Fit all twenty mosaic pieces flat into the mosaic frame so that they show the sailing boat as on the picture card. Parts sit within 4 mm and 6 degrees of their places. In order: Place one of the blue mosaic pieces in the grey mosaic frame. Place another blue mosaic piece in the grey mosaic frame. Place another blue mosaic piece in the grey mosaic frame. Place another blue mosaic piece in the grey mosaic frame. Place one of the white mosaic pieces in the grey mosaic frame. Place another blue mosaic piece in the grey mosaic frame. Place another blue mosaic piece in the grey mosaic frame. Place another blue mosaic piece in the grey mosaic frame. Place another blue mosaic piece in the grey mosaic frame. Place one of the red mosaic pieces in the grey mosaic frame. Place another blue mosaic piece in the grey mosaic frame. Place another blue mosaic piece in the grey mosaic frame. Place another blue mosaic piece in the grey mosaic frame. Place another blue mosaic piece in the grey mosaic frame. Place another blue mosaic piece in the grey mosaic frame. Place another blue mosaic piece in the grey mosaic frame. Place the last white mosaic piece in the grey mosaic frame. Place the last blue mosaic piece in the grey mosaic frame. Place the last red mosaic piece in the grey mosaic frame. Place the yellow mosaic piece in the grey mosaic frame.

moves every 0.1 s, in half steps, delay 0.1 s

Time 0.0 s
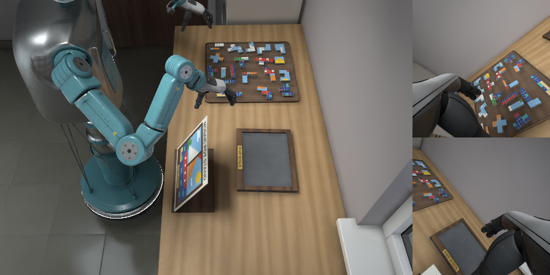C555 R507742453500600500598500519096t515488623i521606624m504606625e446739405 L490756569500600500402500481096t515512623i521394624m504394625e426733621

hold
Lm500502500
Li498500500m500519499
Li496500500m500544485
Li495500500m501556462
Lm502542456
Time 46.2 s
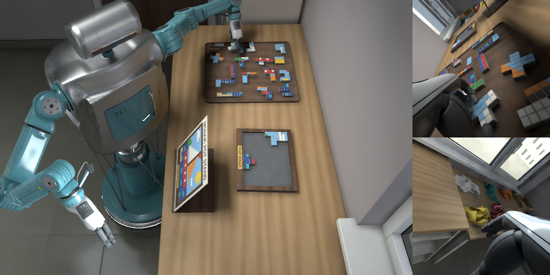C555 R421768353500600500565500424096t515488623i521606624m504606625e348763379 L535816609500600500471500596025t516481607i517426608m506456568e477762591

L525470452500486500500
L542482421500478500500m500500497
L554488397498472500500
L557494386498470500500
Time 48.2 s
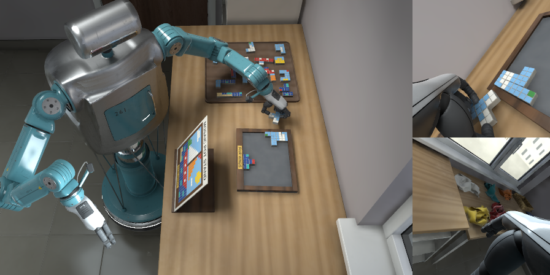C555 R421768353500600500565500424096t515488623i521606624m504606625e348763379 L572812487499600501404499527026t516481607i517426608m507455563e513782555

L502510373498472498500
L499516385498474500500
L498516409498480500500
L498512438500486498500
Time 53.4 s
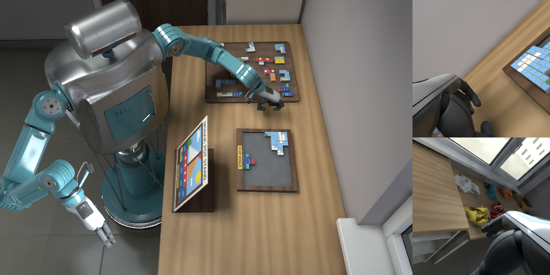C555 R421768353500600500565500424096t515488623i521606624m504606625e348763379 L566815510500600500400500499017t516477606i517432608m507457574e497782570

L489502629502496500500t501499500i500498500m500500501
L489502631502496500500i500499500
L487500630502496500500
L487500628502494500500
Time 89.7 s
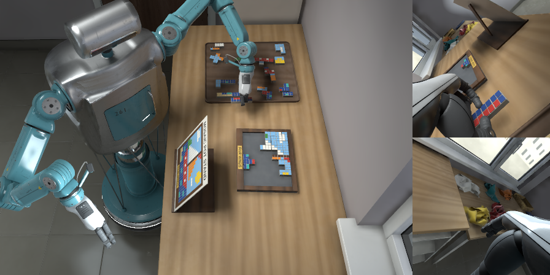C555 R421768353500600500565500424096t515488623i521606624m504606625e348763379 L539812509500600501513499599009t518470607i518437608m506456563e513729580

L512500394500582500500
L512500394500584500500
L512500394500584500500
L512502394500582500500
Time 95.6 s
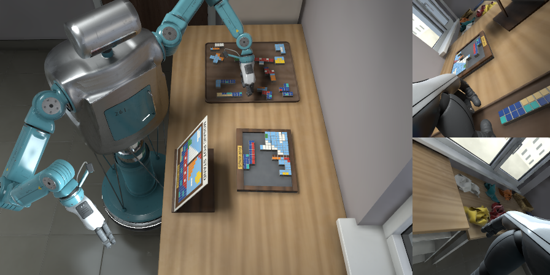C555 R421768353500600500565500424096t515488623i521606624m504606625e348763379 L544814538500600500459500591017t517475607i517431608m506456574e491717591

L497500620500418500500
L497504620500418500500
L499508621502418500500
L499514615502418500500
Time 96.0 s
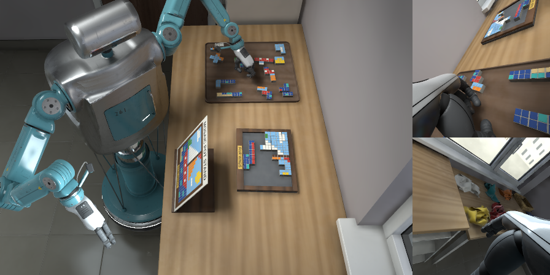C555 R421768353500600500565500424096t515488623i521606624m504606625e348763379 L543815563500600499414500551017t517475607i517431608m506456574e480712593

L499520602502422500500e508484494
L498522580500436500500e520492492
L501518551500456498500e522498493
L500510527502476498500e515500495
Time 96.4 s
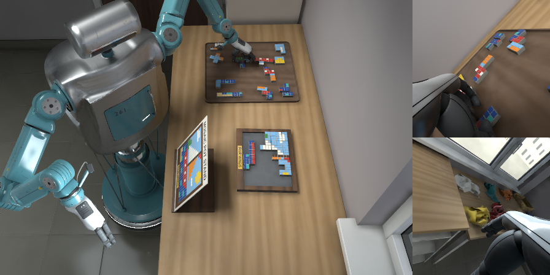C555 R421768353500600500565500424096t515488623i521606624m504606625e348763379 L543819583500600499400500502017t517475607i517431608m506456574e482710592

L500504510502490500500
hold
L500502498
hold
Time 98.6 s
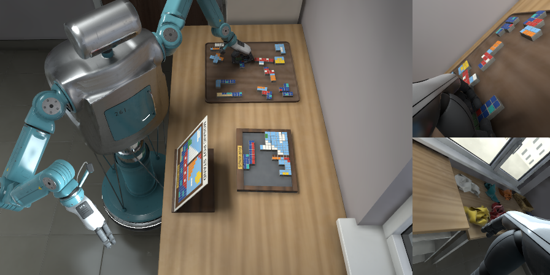C555 R421768353500600500565500424096t515488623i521606624m504606625e348763379 L543823585500600500400500495010t517472606i518438607m506456573e484713592

L500498500t501490496i501508496m500500497
L500496500t501489496i502511496m500500497
L500482500i502512495m500500497
L500460500m500500497
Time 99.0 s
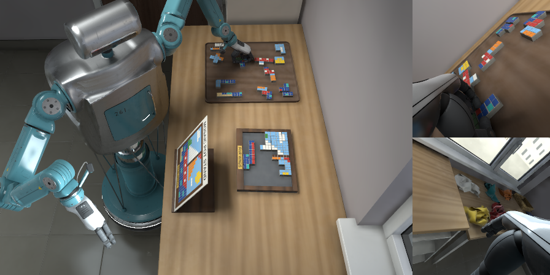C555 R421768353500600500565500424096t515488623i521606624m504606625e348763379 L543822585500600500400500495009t518470607i518437608m506456569e484712592

L500450492500506500500t501489495m500500497
L501456476500514500500
L504468448500528500500m500500497
L507480413500540500500
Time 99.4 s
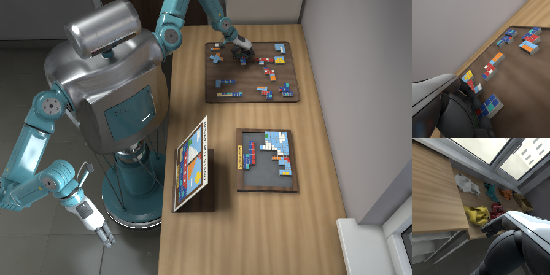C555 R421768353500600500565500424096t515488623i521606624m504606625e348763379 L543813579500600500400500505009t518470607i518438608m506456566e482704590

L509488387500550500500
L510496373500554500500m500499498
L511500369500554500500
L510500367498554502500
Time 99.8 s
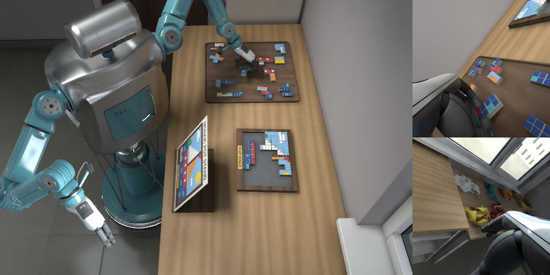C555 R421768353500600500565500424096t515488623i521606624m504606625e348763379 L545812554500600501409500542009t518470607i518438608m506455563e491703586

L510500367498554502500
L511500369500552500500
L511500369500552500500
L510498367498554500500
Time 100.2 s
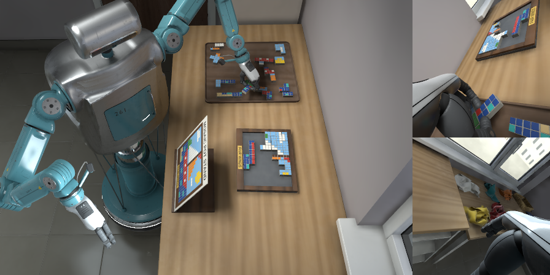C555 R421768353500600500565500424096t515488623i521606624m504606625e348763379 L548812526500600501432499573009t518470607i518438608m506455563e508704577

L511498369498552500500
L512498376498550500500
L511500379498548500500
L510502381498548500500
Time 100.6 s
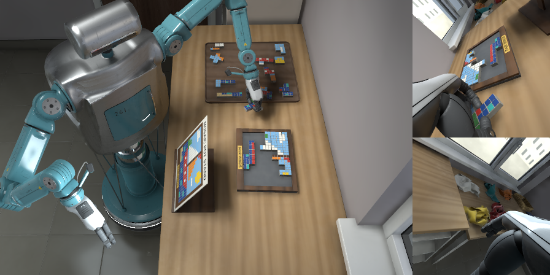C555 R421768353500600500565500424096t515488623i521606624m504606625e348763379 L550812500500600501463499593009t518470607i518438608m506455563e523707562

L510508383498548500500
L511514390498546500500e550544425
L508518401498544500500e539546435
L506516428498534498500e528540451
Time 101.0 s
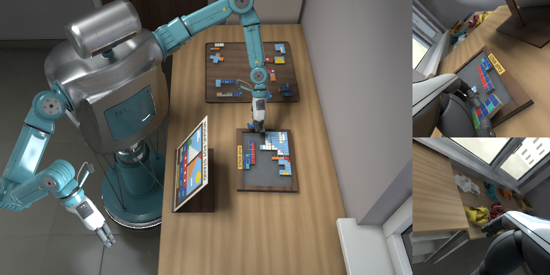C555 R421768353500600500565500424096t515488623i521606624m504606625e348763379 L551815477499600501496499600009t518470607i518438608m506455563e534714545

L504510454498522498500e517532469
L505502477498512500500
hold
hold
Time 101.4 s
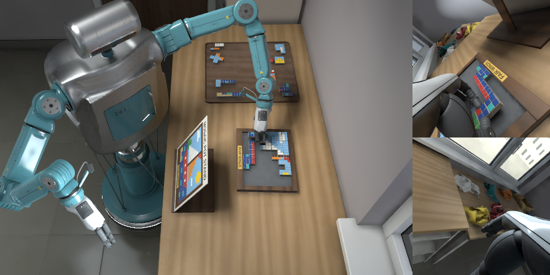C555 R421768353500600500565500424096t515488623i521606624m504606625e347763379 L552817471500600500507500600009t518470607i518438608m506455563e536719541

hold
hold
L498502500501500496500
L498504500501502494500
L500506500
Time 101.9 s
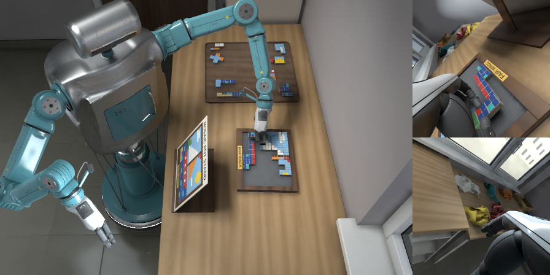C555 R421768353500600500565500424096t515488623i521606624m504606625e347763379 L552817471501600500507500600009t518470607i518438608m506455563e536718541

L500508500
L500508500
L502508500
L502506498
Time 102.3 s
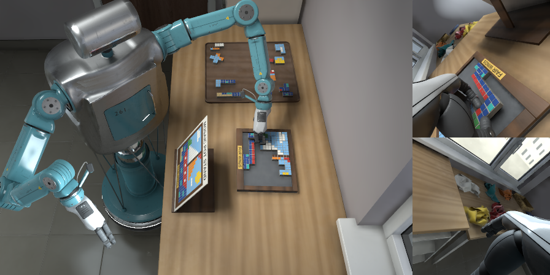C555 R421768353500600500565500424096t515488623i521606624m504606625e347763379 L552818471502600501508499600009t518470607i518438608m506455563e537719540

L503504497
L503506497
L502510498
L502510500
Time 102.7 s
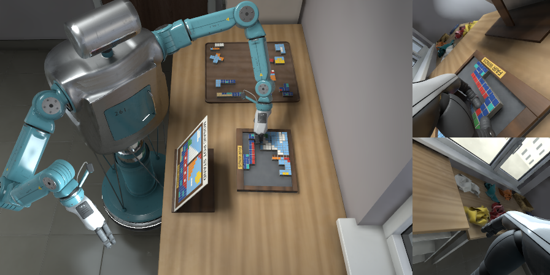C555 R421768353500600500565500424096t515488623i521606624m504606625e347763379 L553820470502600501508499600009t518470607i518438608m506455563e537721540

L500508500
hold
L500502500
hold
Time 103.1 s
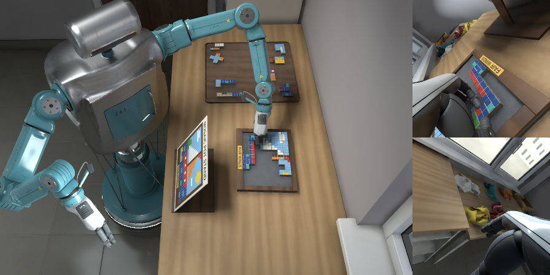C555 R421768353500600500565500424096t515488623i521606624m504606625e347763379 L553822470502600501508499600009t518470607i518437608m506455563e537722540

hold
L500500500t500492496i502509495
Lt500497499i501503499
L500502500t500501500i500499500
Lt500502500
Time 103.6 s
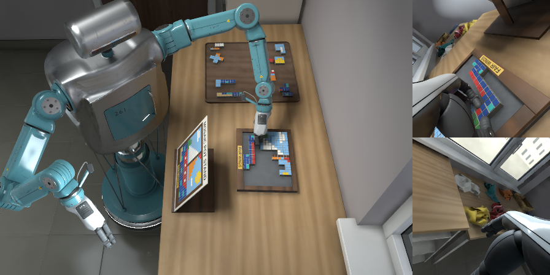C555 R421768353500600500565500424096t515488623i521606624m504606625e347763379 L553822470502600500508499600009t518471607i518437609m506455563e537722540

Lt500503501i499498500
Lt500503501i500498500
Lt499505500i499493500m500500502
Lt499509500i499489499m500501506
Lt498512501i498487500m500500506
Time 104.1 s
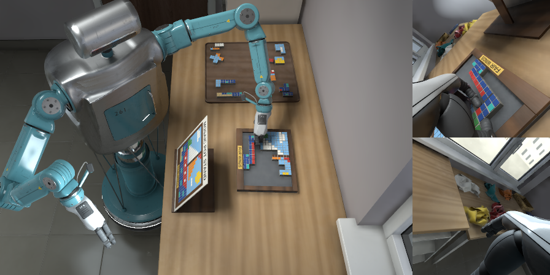C555 R421768353500600500565500424096t515488623i521606624m504606625e347763379 L553822470502600500508499600017t518476608i517432609m506455564e537722540

Lt499508501m500500506
Lt497506501m500500505
Lm500501504
Lt498504500m500501503
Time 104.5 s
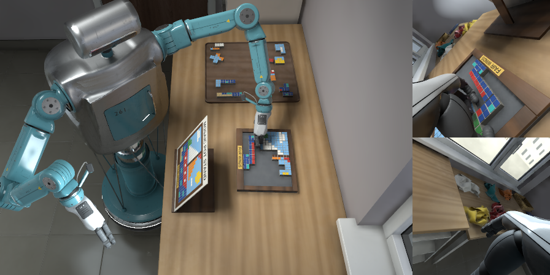C555 R421768353500600500565500424096t515488623i521606624m504606625e347763379 L553822470502600501508499600031t516484608i516421609m506456572e537722539

Lm500500502
hold
L502500502t500503500
L502496502
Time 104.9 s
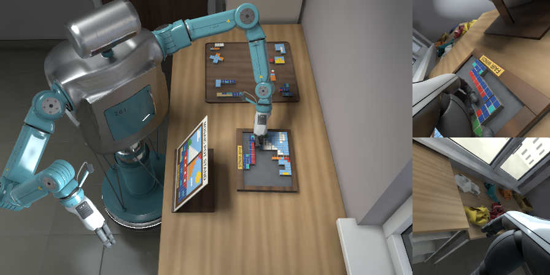C555 R421768353500600500565500424096t515488623i521606624m504606625e347763379 L553821470502600501508499600032t515485608i516421609m506456574e537722539

L500486502
L501476504
L505474515500490500500t501499500
L509476535500478502500t501498500
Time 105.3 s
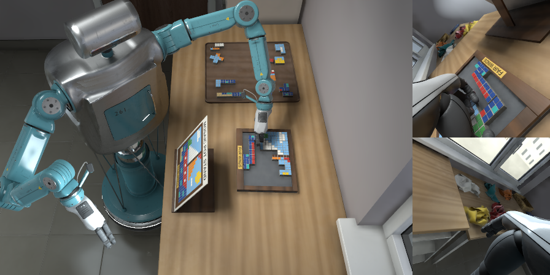C555 R421768353500600500565500424096t515488623i521606624m504606625e347763379 L553817472502600501505499600034t515488608i516421609m506456574e536718541

L516482567500462502500
L523488598500448502500
L527494617500440502500
L527498623500438502500
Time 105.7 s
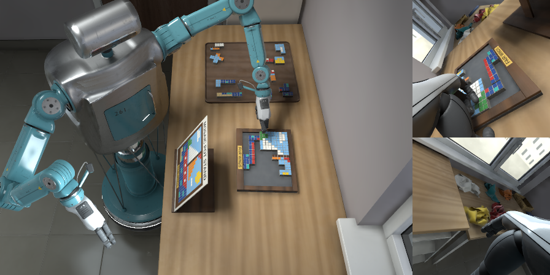C555 R421768353500600500565500424096t515488623i521606624m504606625e347763379 L557814490501600500471500596032t516486608i516421609m506456574e530712554

L529500626500438502500
L529500627502438500500
L528502629502440500500
L530500630502440498500
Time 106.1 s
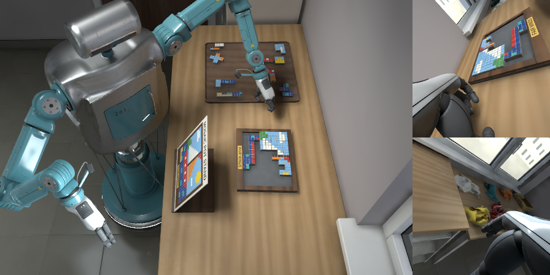C555 R421768353500600500565500424096t515488623i521606624m504606625e347763379 L563815516500600499433500574032t516486608i516421609m506456574e520709568

L530500630502438498500
L530500630502438500500
L530504628502438500500e480490514
L529510626502440500500e490496506
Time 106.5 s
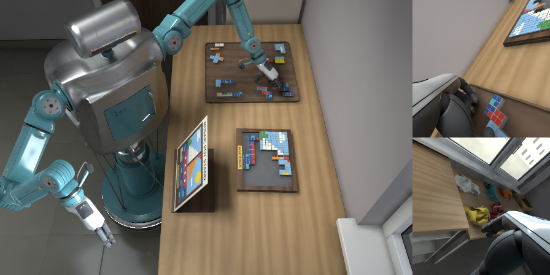C555 R421768353500600500565500424096t515488623i521606624m504606625e347763379 L569815543500600500407500537032t516486608i516421609m506456574e513708574

L525518614502442498500e500506502
L523520598500448498500e506512499
L515520569500460500500e511514496
L509514543502474500500
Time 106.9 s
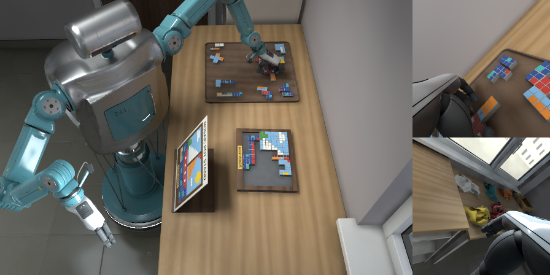C555 R421768353500600500565500424096t515488623i521606624m504606625e348763379 L574819564500600499400500501032t516486608i516421609m506456574e513709575

L504508519502488500500
hold
hold
hold
L498506498
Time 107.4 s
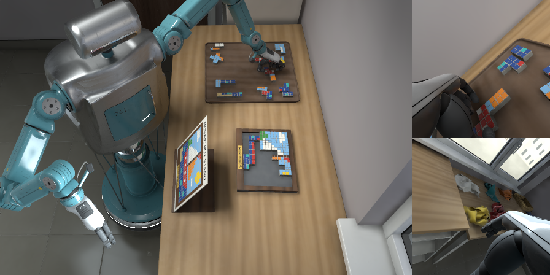C555 R421768353500600500565500424096t515488623i521606624m504606625e348763379 L574820566500600500400500496032t516486608i516421609m506456574e514710574

L498512498
L500516498
L500516500
L500512500
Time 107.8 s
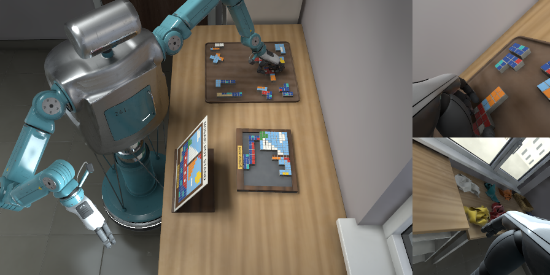C555 R421768353500600500565500424096t515488623i521606624m504606625e348763379 L574823566500600500400500496032t516486608i516421609m506456574e515713575

hold
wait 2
Lt501495499i501505499
hold
hold
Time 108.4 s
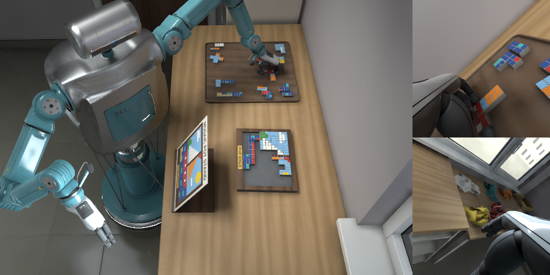C555 R421768353500600500565500424096t515488623i521606624m504606625e348763379 L574823566500600500400500496029t516484607i516423608m506456574e515713575

Lt499502500i500501499
Lt499498500i500504499m500500499
Lt500494499i501508498m500500497
Lt501490498i502510497
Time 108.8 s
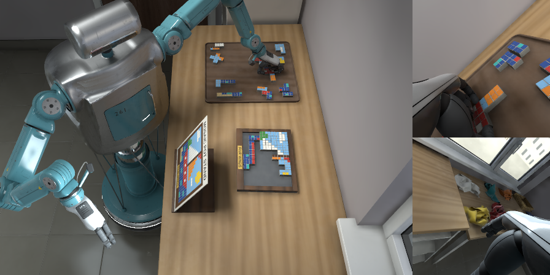C555 R421768353500600500565500424096t515488623i521606624m504606625e348763379 L574823566500600500400500496026t516482607i516426607m506456573e515713575

Lm500500497
L500484500t501489497i501511497m500500497
L500458500i501511497m500500497
L495446493m500500497
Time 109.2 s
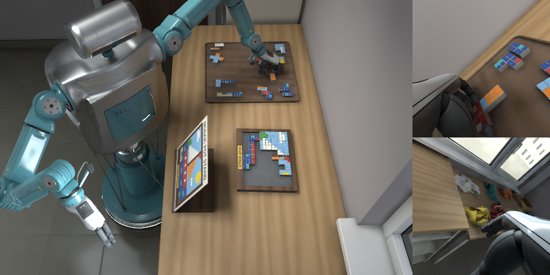C555 R421768353500600500565500424096t515488623i521606624m504606625e348763379 L574819566500600500400500495025t516482607i516426608m506456569e514710574

L487454477m500500497
L474470451
L459480419m500500497
L450488394e516474465
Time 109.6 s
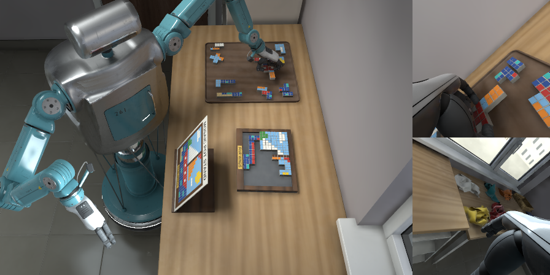C555 R421768353500600500565500424096t515488623i521606624m504606625e348763379 L569812556500600500400500496025t516482607i516426608m506456566e513701570

L447496381m500500497e524488465
L451500374e529506470
L455500373e532526478
L460502370m500499499e538546484
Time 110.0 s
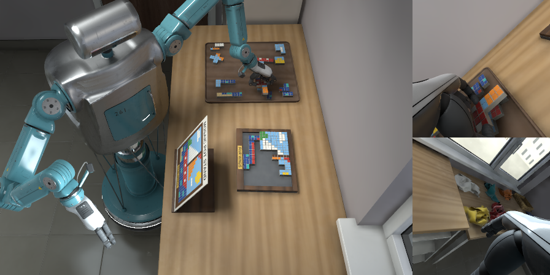C555 R421768353500600500565500424096t515488623i521606624m504606625e348763379 L559811530500600501400500495025t516482607i516427608m506456563e519702564

L462502368e541576493
L469500382e534600502
L480498405
L489498424
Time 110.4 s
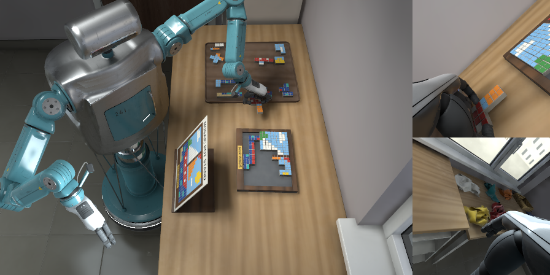C555 R421768353500600500565500424096t515488623i521606624m504606625e348763379 L552812506500600501400500496026t516482607i516426608m506455563e526721564

L491500430
L493500424e482698490
L492500408e487682442
L492500390498498498500e497652397
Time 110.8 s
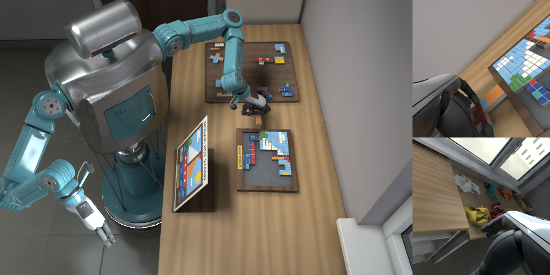C555 R421768353500600500565500424096t515488623i521606624m504606625e348763379 L551811489500600500400500495026t516482607i516427608m506455563e524759561

L492504379500484500500e503622359
L495502376500470500500e506588339
L495498394500466500500e511538359
L497498423498468498500e533472399
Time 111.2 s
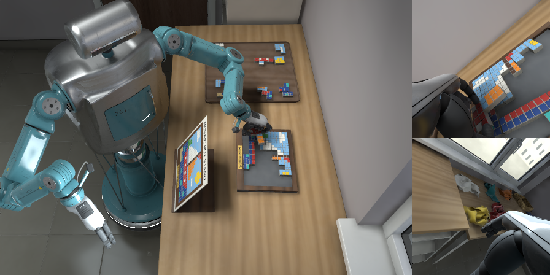C555 R421768353500600500565500424096t515488623i521606624m504606625e348763379 L549812465499600501402499478026t516482607i516427608m506455563e525777531

L502498445498466498500e548430423
L507498452500464500500e542426425
L505500444500460500500e526436414
L506500428500446500500e507438387
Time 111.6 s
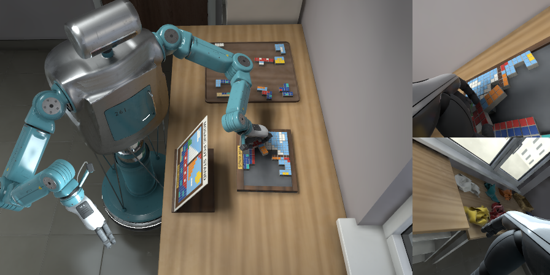C555 R421768353500600500565500424096t515488623i521606624m504606625e348763379 L550812453500600501412500453026t516482607i516427608m506455563e533764513

L510498418498430500500e488442364
L510498430498420500500e472454371
L506506454498414500500e461470391
L505514479500416498500e458484415
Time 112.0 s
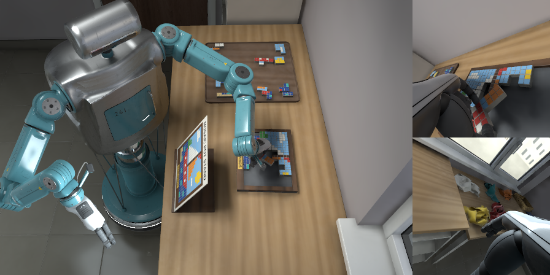C555 R421768353500600500565500424096t515488623i521606624m504606625e348763379 L552813439499600500450500413026t516482607i516427608m506455563e528754487

L504518493500422498500e458496433
L502518500500440500500e465504453
L500514502498462500500e478504472
L500508502500482500500
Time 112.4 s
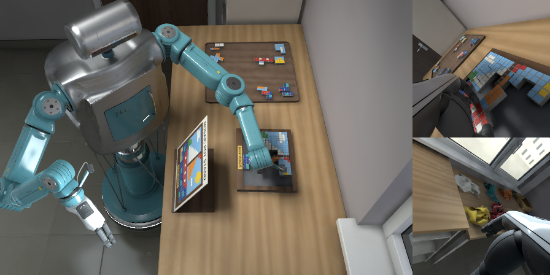C555 R421768353500600500565500424096t515488623i521606624m504606625e348763379 L552816438500600500493500400026t516482607i516426608m506455563e521754476

L500502502500494498500
hold
L502500500
hold
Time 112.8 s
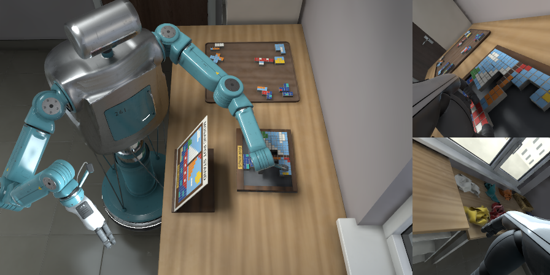C555 R421768353500600500565500424096t515488623i521606624m504606625e348763379 L552817438501600500496500400026t516482607i516426608m506455563e520754476

hold
L500502500502500500500
L498504500502498500500
L498506498
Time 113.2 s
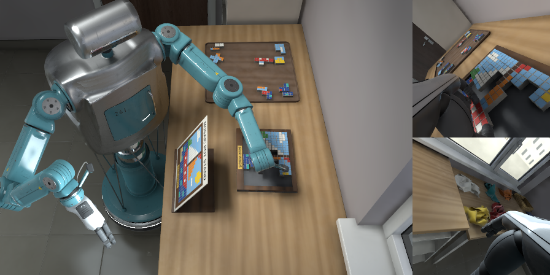C555 R421768353500600500565500424096t515488623i521606624m504606625e348763379 L552817438500600501496501400026t516482607i516427608m506455563e519754474

L500508500
L500508500
L500508500
L498510502
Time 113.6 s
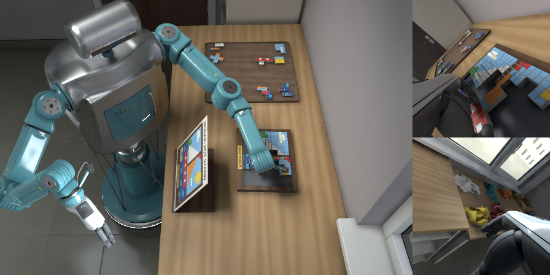C555 R421768353500600500565500424096t515488623i521606624m504606625e348763379 L552819438500600501496501400026t516482607i516426608m506455563e518755473

L495512503
L498512502
L500510500
L500506500
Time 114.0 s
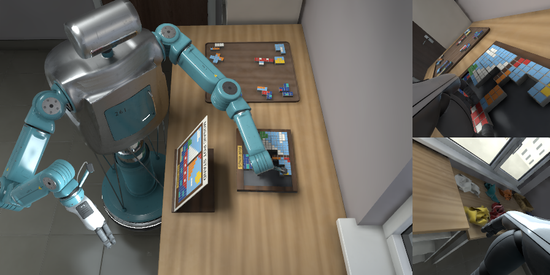C555 R421768353500600500565500424096t515488623i521606624m504606625e348763379 L551821439500600501496501400026t516482607i516426608m506455563e518756474

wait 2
Lt500492498i501508497
L500500500t500497499i500503499
L500502500t500501500i500499500
Lt499502500i500499500
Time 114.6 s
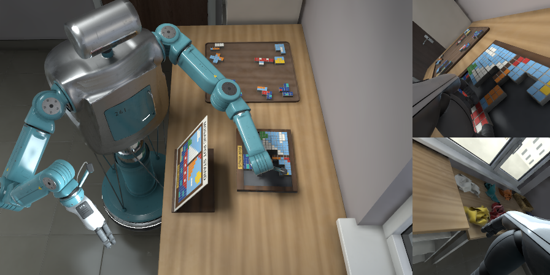C555 R421768353500600500565500424096t515488623i521606624m504606625e348763379 L551822439500600501496501400026t516482607i516426608m506455563e517756473

Li500499500
Lt499503501i500498500
Lt500504503i500497500
Li500497500
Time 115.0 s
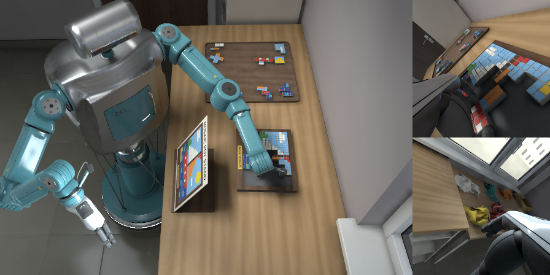C555 R421768353500600500565500424096t515488623i521606624m504606625e348763379 L551822439500600501496501400031t515485608i516423608m506455563e517756473

Lt500501500i499497501m500501504
L500498500t500499499m500502507
L500494500i500499501m500501509
L500484500
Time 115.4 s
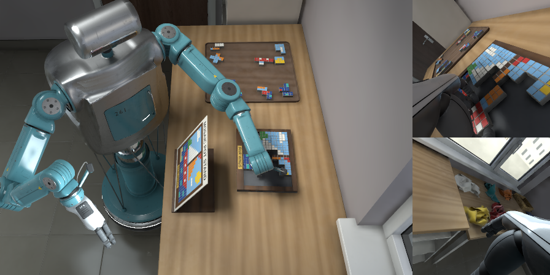C555 R421768353500600500565500424096t515488623i521606624m504606625e348763379 L551821439500600501496501400032t516486609i516420609m506457569e518756474

L502476502500502500500m500499504
L507474516500510500500m500500503e533486534
L515476534500520500500i500501500e552484561
L528482566500534502500e568484597
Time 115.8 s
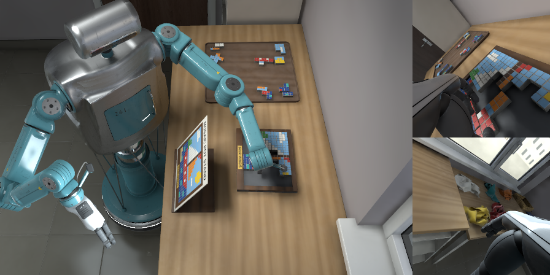C555 R421768353500600500565500424096t515488623i521606624m504606625e348763379 L553816442501600501489501401032t516486609i516420609m506457574e524754481

L540488593500544502500e573474623
L549494611500552502500e563468639
L549498620500554502500e547470646
L550500622500554502500e529472650
